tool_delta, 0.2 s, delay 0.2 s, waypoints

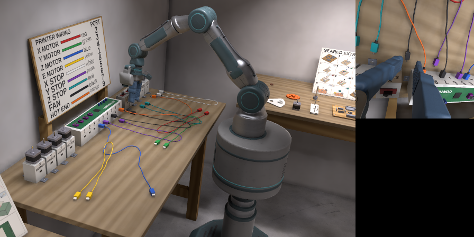R -177 777 1800, -8 98 -18, -38 -20 -90, 29. Base. Camera 1701, 3 43 90, 100 -7 0

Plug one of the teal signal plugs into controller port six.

R511411488503497517503 B500500500
